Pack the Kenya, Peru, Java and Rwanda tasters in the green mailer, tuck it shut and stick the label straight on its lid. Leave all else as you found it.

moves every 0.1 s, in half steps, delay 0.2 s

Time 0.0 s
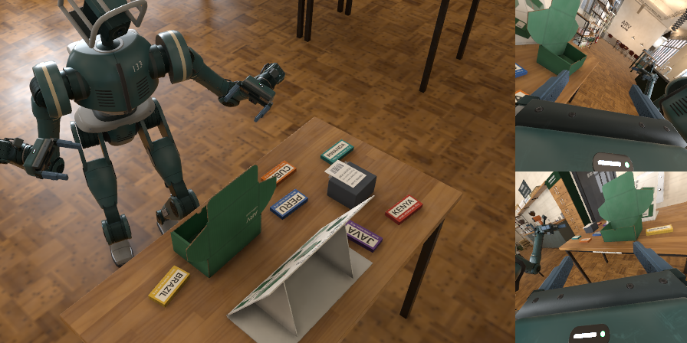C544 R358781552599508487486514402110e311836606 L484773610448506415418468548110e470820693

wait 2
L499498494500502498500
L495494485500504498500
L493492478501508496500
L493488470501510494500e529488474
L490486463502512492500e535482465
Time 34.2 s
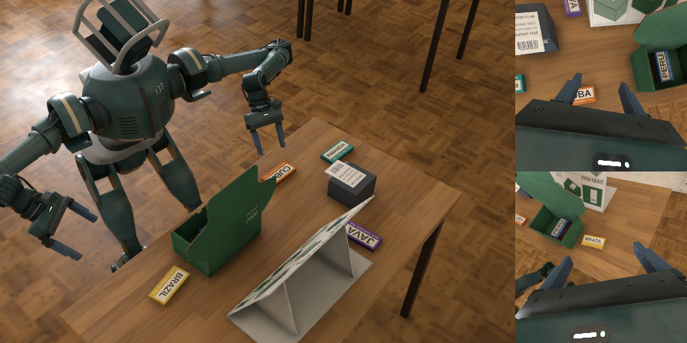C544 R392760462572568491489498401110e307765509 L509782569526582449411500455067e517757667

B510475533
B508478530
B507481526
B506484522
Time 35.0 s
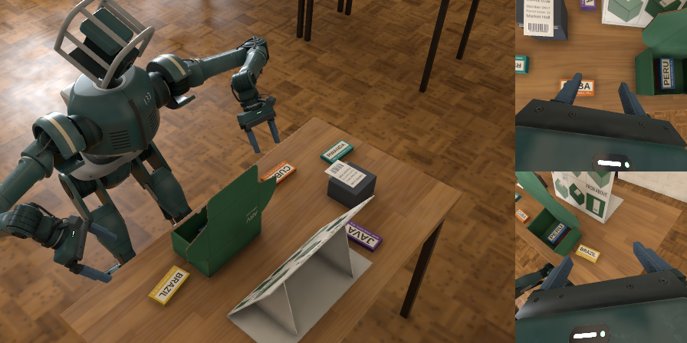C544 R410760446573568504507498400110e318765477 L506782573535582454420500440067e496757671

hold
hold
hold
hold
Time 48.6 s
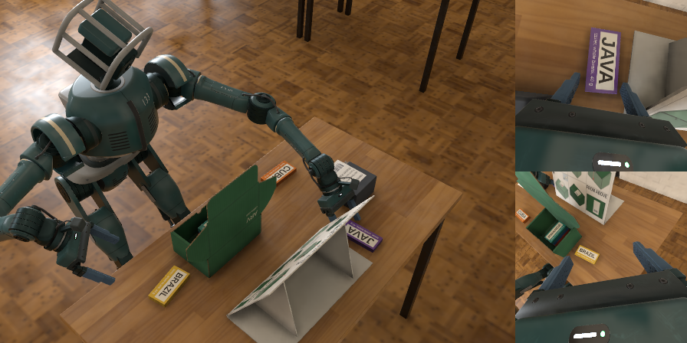C544 R412760445573568505509498400110e319765474 L569822525543580459431500428073e500772607

L500500500500500500470
hold
hold
hold
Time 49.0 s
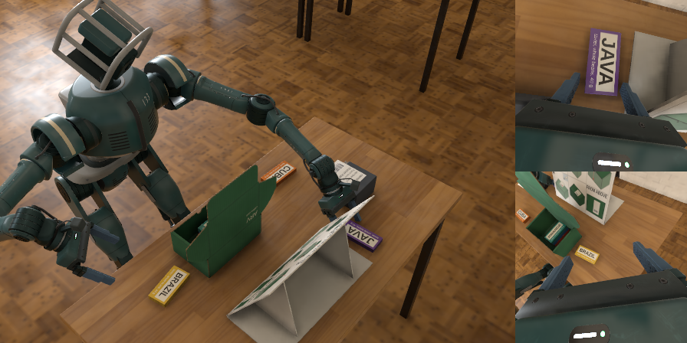C544 R412760445573568505509498400110e319765474 L570823525543580459431500428072e500772607

hold
hold
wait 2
L491482510
L482464523
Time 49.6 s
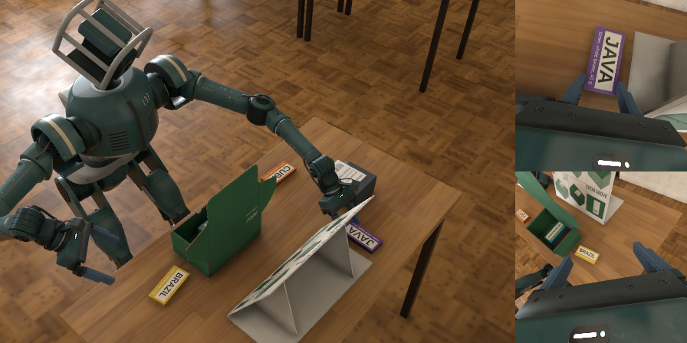C544 R412760445573568505509498400110e319765474 L570823525543580459431500428055e500772606

L473444537
L463434545500500502500
L452428555503500505500
L443430561504498507500
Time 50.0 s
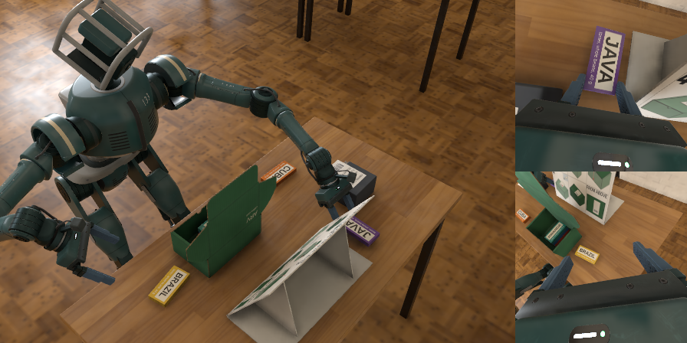C544 R412760445573568505509498400110e319765474 L567818528543580459431500428055e503768616

L436438563504498507500
L430446564504498507500
L424452562504498507500
L418460563506498508500
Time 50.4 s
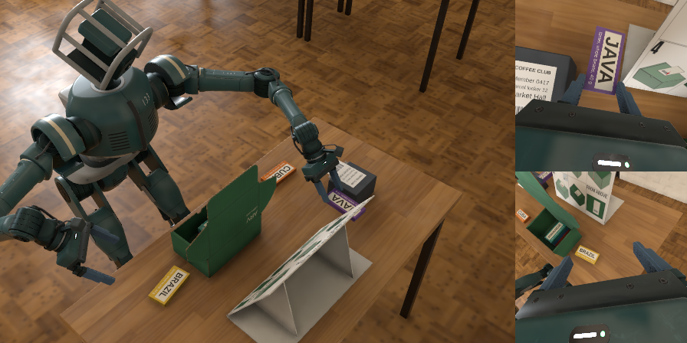C544 R412760445573568505509498400110e319765474 L554801542541582461432500427055e505762634

Re500502500 L412466560504498507500e488478561
L407472554504498507500
L403478547504498507500
L398484542
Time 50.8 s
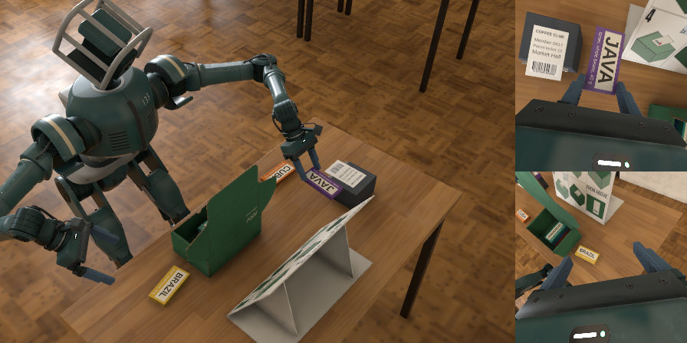C544 R412760445573568505509498400110e319765474 L537792556539585465433500426055e502758648

L394488533503498505500
L392494524
L391498510501498502500
L390502497e509484469
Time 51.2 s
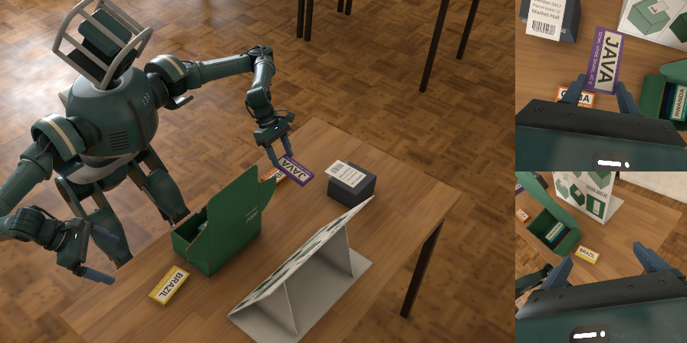C544 R412760445573568505509498400110e319765474 L515788565537587467434499425055e500756657

L392506479500500500500
L396510463499500498500
L405514449497500497500
L412516437497500497500
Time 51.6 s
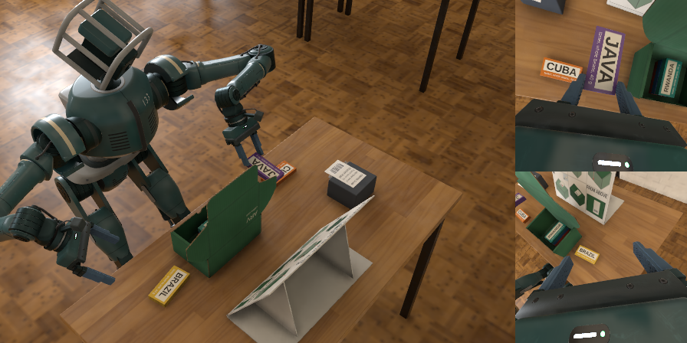C544 R412760445573568505509498400110e320765474 L492789565537587468435500424055e502753651

L423516425495500495500
L433516417494500492500e488492366
L445516411494502492500
L454514407494502492500
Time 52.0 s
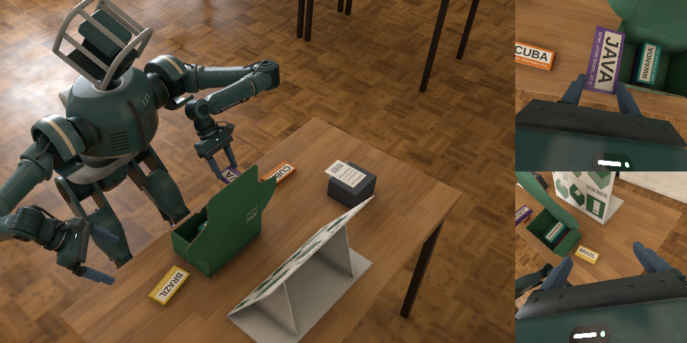C544 R412760445573568505509498400110e320765474 L475792554539585466435500424055e504752624

L464512409494500492500
L474510416495500495500
L483508430497502497500
L490506444
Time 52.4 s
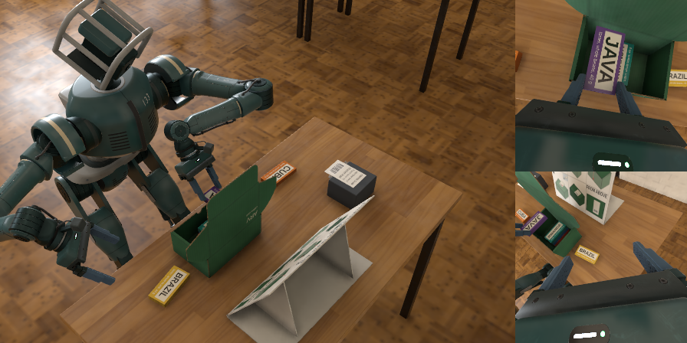C544 R412760445573568505509498400110e320765474 L462795532545581462435500424055e497752599

L495502468
hold
hold
hold
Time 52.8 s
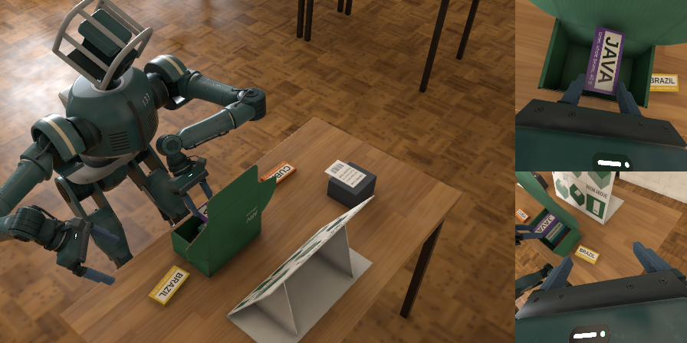C544 R412760445573568505509498400110e320765474 L459797521545580461435500424055e493753589

L504524499
L507546496e502520500
L507554496e502522500
L505546495e502522500
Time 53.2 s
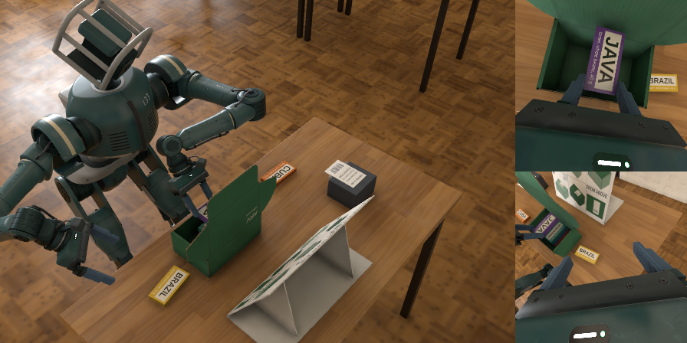C544 R412760445573568505509498400110e319765474 L459798520545580461435500424055e493754590

L505536497e500518500
L504528499500500500512
L502516500
hold
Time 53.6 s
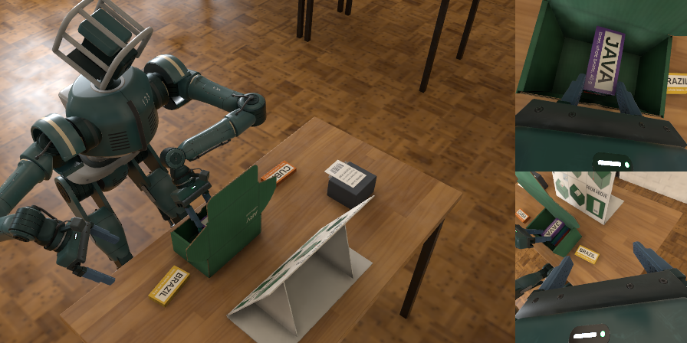C544 R412760445573568505509498400110e319765474 L461808519546580461435500424055e493759589

hold
hold
hold
R515508514497492503460 L498476500501508502500
R533514528492482506460 L499450498503518503500
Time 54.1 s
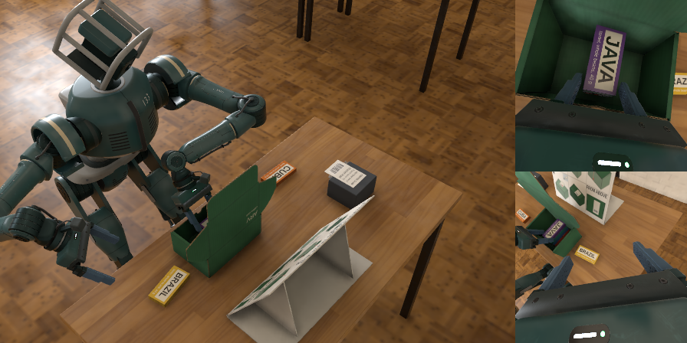C544 R412760445573568505509498400110e320765474 L461811519546580461435500424067e493760590

R547516544489472510461 L502428500505528505500
R557516556491466514500 L505416503506536508500
R568516559490464516500 L511416507508542508500
R577514557488462518460 L516422510508546508500
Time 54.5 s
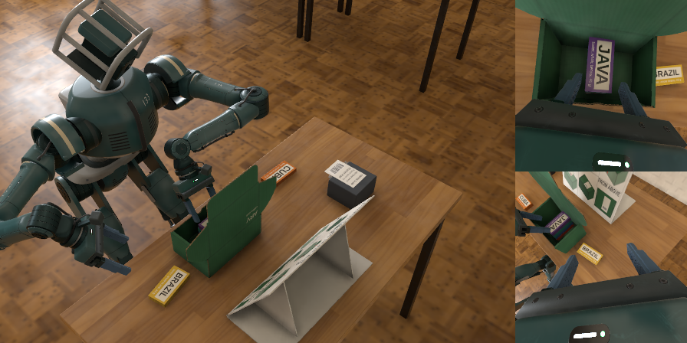C544 R420763452567573512524494403085e326767472 L461799519537582457424500435067e495755594

R580512551487462520464 L524428512509546506500
R582512544489464520500 L531434515509544504500
R580512535489466520500 L537444517509546504500
R575510530489470522500e604456512 L543450518509546504500
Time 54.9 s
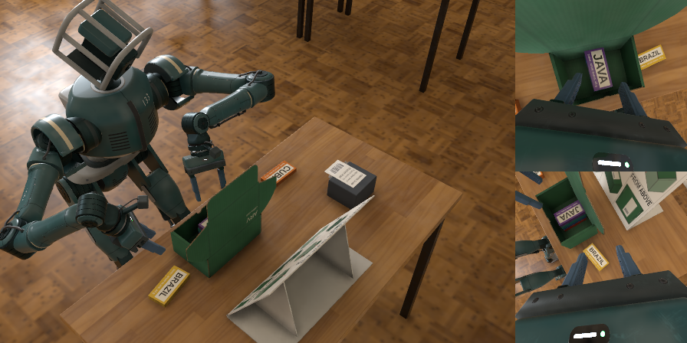C544 R437766463551583523552492415049e349766468 L465782522517587454407499464067e500748606

R564506525489474520500e584448517 L549456520510546502500e505500524
R547504517490478518500e565452519 L553462520510546500500e504496526
R530504511494482515500e545462519 L555470521509546498500
R516502510497488512500e532474514 L561474520507546497468
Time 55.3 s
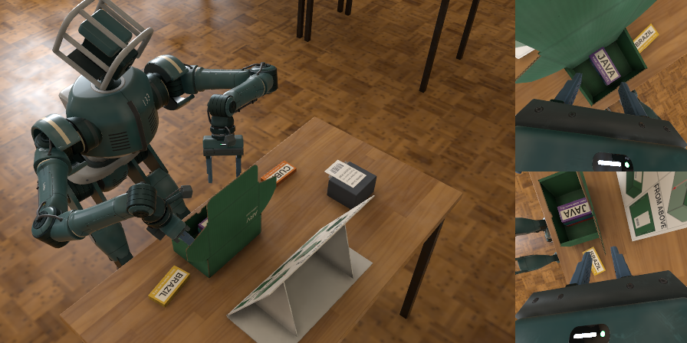C544 R451768469533591526569496427036e371758470 L473772526501590456400498494067e502747615

R507500506499494506500 L564480517507548497500
L568488516507548497500
L569496514505546497500
L565502511503542497500
